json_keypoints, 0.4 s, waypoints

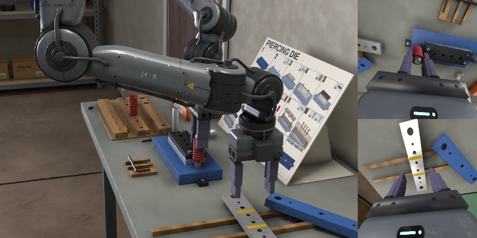R 373 -344 94, 1 0 -100, 100 -4 0, 61. L 345 -101 101, -2 0 -100, 0 100 0, 27. Base. Camera -58 -1219 605, 28 89 -35, 96 -29 1
{"right": {"points": [372.9, -344.3, 214.4, 333.0, -342.6, 94.2, 413.9, -345.5, 94.6]}, "left": {"points": [347.1, -101.3, 220.8, 344.8, -77.9, 100.8, 345.0, -124.9, 100.8]}, "base": [0.0, 0.0, 0.000]}

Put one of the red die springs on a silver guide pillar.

{"right": {"points": [373.4, -344.5, 214.9, 333.6, -342.7, 94.7, 414.5, -345.7, 95.1]}, "left": {"points": [345.4, -101.7, 200.8, 344.9, -92.1, 80.7, 345.1, -112.2, 80.8]}, "base": [0.1, 0.2, 0.000]}
